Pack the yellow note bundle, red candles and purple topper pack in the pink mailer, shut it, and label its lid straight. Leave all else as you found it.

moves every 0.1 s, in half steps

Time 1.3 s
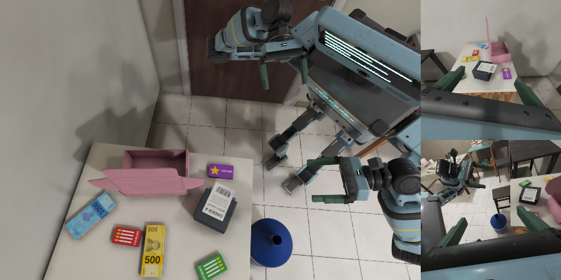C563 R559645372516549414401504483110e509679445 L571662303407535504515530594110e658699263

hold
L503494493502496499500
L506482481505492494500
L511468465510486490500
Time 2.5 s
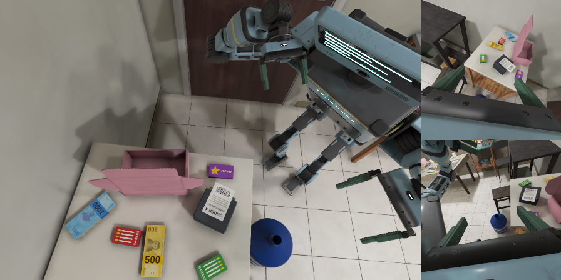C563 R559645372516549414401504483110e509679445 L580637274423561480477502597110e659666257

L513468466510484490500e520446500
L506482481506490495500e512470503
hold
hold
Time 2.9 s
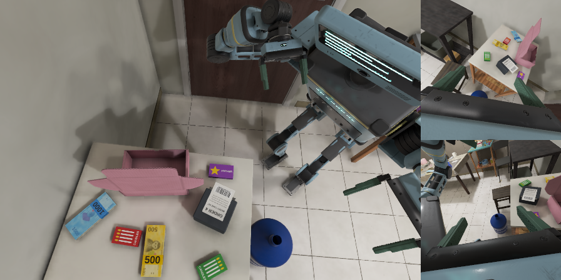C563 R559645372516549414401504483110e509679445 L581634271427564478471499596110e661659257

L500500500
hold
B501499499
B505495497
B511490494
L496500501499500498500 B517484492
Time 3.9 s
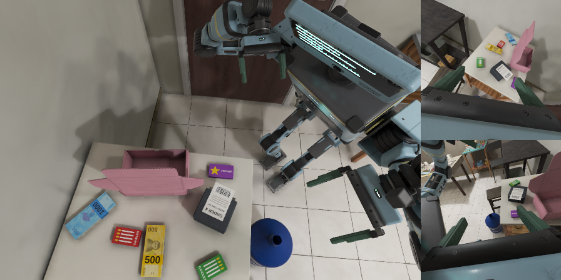C563 R540645378512549414401504488110e494679454 L558633276426564481475500597110e637658259

B535466481
B537464480
L497502500 B538463479
B539462479
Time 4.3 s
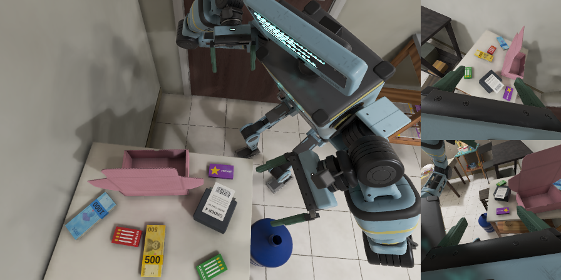C563 R517645388507549413400504494110e475679466 L528633285425564486481500598110e606658263

B539462480
B538463480
B536466481
B534468482
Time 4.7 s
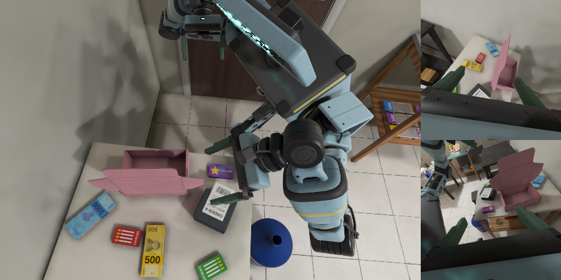C563 R493645399502549413400504500110e456679479 L498634296424565490487500599110e575658268

B530471484
B527474486
B522479488
B518483490
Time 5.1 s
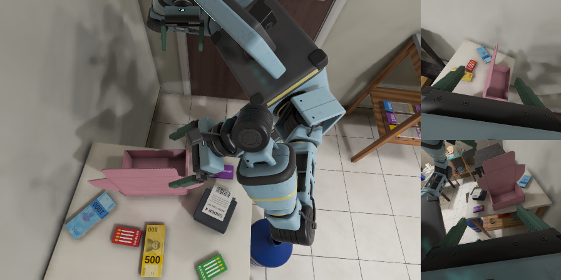C563 R476645408498549413400504505110e443679490 L477634304424565494492500600110e552658274

B513488493
B508493496
hold
hold
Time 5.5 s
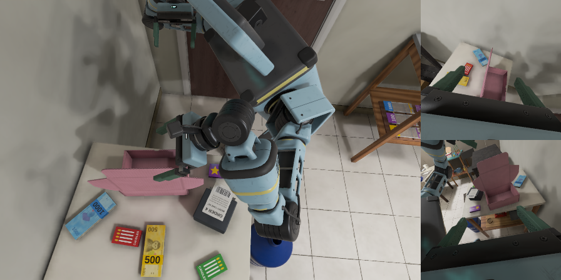C563 R471645411497549413400504506110e439679493 L470634307424565495493500600110e545658276

L503510483502492499471e516498496 B500500500
L495524466505484496500e531496492
L490540445507476493500
L491550430510470490500
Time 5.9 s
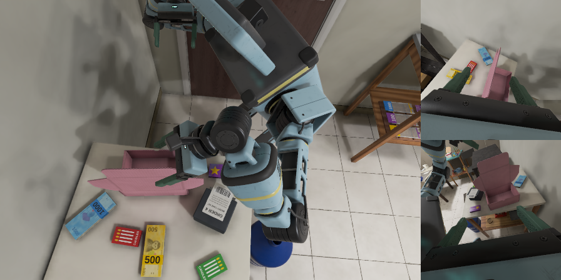C563 R471645411497549413400504506110e440679493 L470638300427567488482498598081e550659274

L493556421512466489500
L492558420510464490500
L492558420510464490500
L492558420510464490500
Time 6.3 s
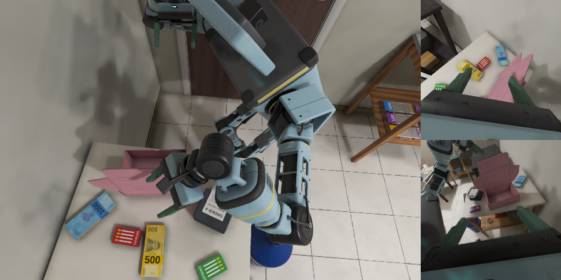C563 R471645411497549413400504506110e439679493 L468651283437574476457492590081e553663273

L493556421510464490500
L494556423510464490500
L492558424510464490500
L492558427510466490500
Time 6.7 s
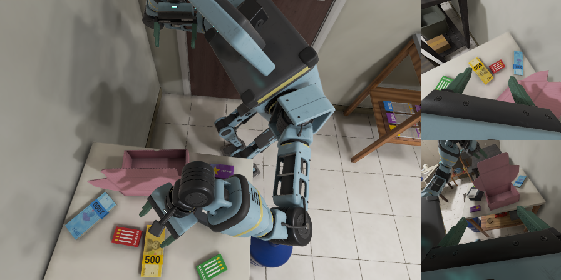C563 R471645411497549413400504506110e439679493 L466663266450580467434489574081e553667273

L492560437512464489500
L490560448510464490500
L488562459510464490500
L488564469510464490500
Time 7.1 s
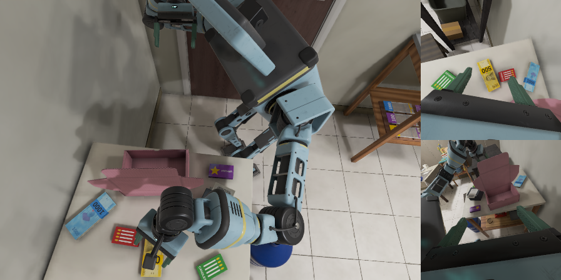C563 R471645411497549413400504506110e439679493 L464677254466587463416490553081e548669274

L486566483510464490500
L485568496510464490500
L484572509510464490500
L481572518510466490500
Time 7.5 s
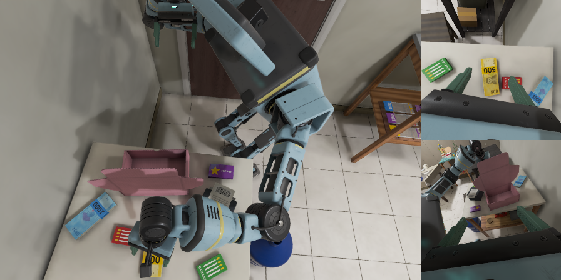C563 R471645411497549413400504506110e439679493 L461692253483591463404493527081e540674277

L479572530510466490500
L481568536510468490500
L485554533509476491500
L490536524505484494500
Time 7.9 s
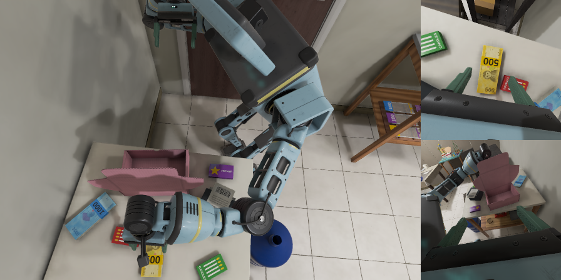C563 R471645411497549413400504506110e439679493 L457706259497595468400499504081e531679282

L495518514
L498506504500498500500
hold
hold
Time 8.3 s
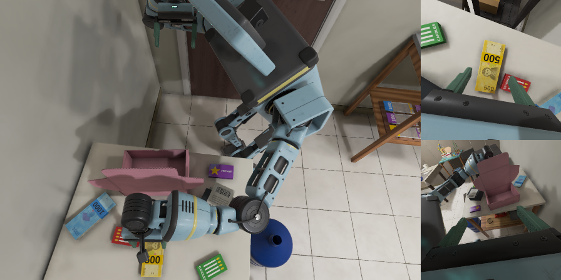C563 R472645411497549413400504506110e439679493 L456708261500595469400500501081e530679283

L501518494
L500538490
L499556486
L499564486500498500500
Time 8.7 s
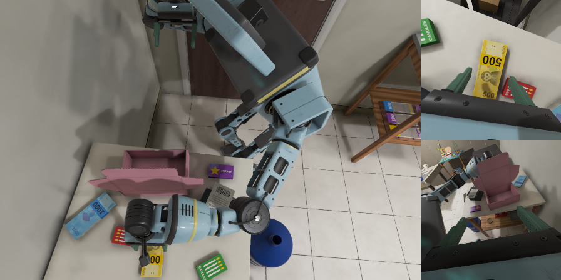C563 R471645411497549413400504506110e439679493 L456717259500595469400500501081e531682282

L500556490
L499542496
L499532498
L500528500
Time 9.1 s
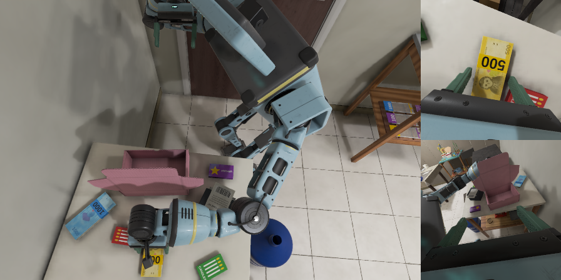C563 R471645411497549413400504506110e439679493 L456726258500595469400500500081e532687283

L500516500
L500506500
hold
L500500500500500500482
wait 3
